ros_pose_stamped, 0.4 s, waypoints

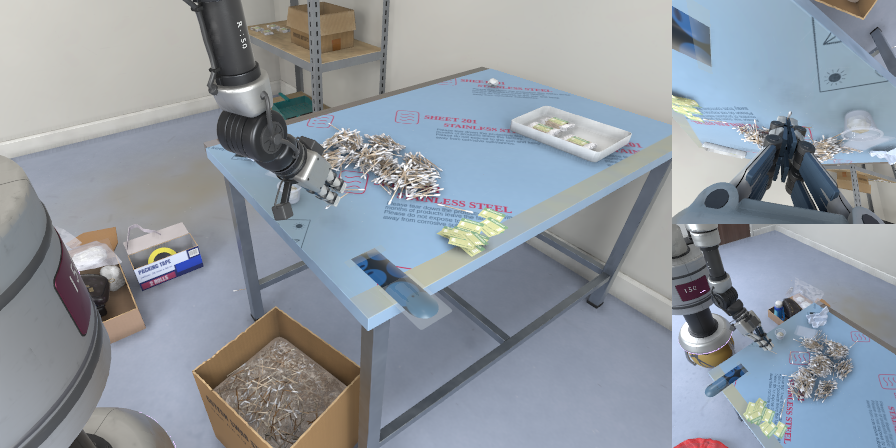R 598 78 716, 65 22 -73, -32 95 0, 1. Camera 223 -502 1157, 44 67 -60, 83 -56 -2
pose: {position: {x: 0.5983, y: 0.0781, z: 0.7161}, orientation: {x: -0.153, y: 0.917, z: 0.060, w: 0.363}}
gripper: {position: 0.0011}

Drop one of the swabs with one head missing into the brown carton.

pose: {position: {x: 0.4521, y: 0.0426, z: 0.7077}, orientation: {x: -0.143, y: 0.917, z: 0.058, w: 0.367}}
gripper: {position: 0.0000}
